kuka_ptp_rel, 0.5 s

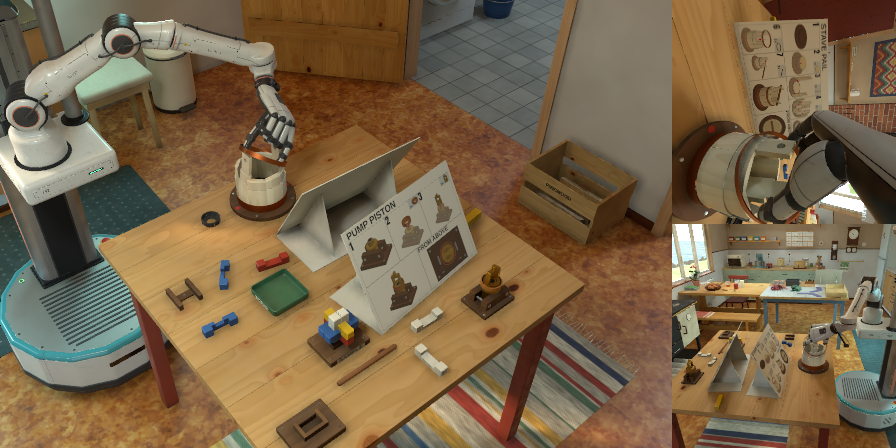R joints -66 53 60 -86 96 25, 527 519 176, 18 -67 -72, 97 26 0, 74, tips 22 0 179, 22 128 179, 9 62 105, -14 57 94, -30 55 85. Torso joints 535. Base. Camera 2011 -389 1464, -58 46 -68, 62 78 0

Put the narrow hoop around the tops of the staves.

PTP_REL {A1 0.49, A2 -2.82, A3 0.80, A4 2.29, A5 -1.36, A6 -0.20}
GRIP(132.0)
SET_thumb({thumb_x 0.5, thumb_y 1.9, thumb_z 0.9})
SET_index({index_x -0.1, index_y -2.9, index_z 1.2})
